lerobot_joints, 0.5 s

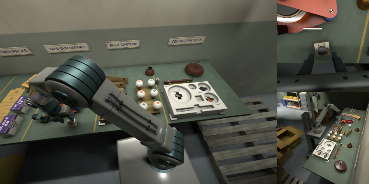R joints -61 38 0 91 0 52 60, 337 486 77, 0 0 -100, 0 -100 0, 45. Torso joints 513. Base. Camera -3 134 668, 60 -14 -79, -22 -98 0
{"j1.pos": -60.6, "j2.pos": 37.9, "j3.pos": -0.4, "j4.pos": 90.8, "j5.pos": 0.5, "j6.pos": 51.5, "j7.pos": 60.0, "grip.pos": 41, "t1.pos": 513.2, "forward.pos": 0.0, "left.pos": 0.0, "turn_left.pos": 0.0}

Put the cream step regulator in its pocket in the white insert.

{"j1.pos": -60.3, "j2.pos": 39.0, "j3.pos": -0.4, "j4.pos": 90.8, "j5.pos": 0.5, "j6.pos": 50.4, "j7.pos": 59.7, "grip.pos": 39, "t1.pos": 513.1, "forward.pos": 0.0, "left.pos": 0.0, "turn_left.pos": 0.0}
